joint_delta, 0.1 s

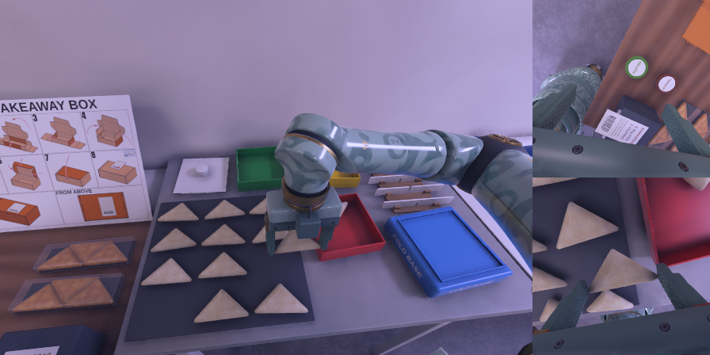R joints 78 45 -70 130 -141 126 51, 373 -160 68, -11 4 -99, -24 -97 -1, 87. L joints 127 108 -98 138 148 -135 -9, 285 430 155, -1 -1 -100, 100 0 -1, 110. Torso joints 235. Base. Head -21 46. Camera 187 -28 470, 66 -25 -71, -35 -94 0

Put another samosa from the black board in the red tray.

R505611515501544471396497 B500500500 E501500
